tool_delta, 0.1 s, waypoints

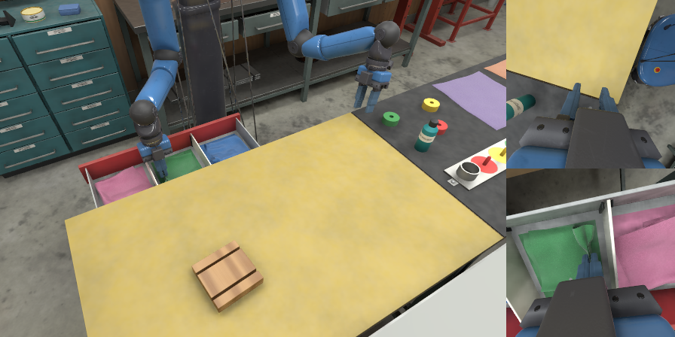R -298 817 748, 9 98 -15, -87 0 -49, 4. L 365 657 896, -13 95 -29, -55 17 82, 37. Base. Camera 1564, 0 73 68, 100 0 0

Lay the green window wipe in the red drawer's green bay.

R500500499500500500524 L500500500 B500500501
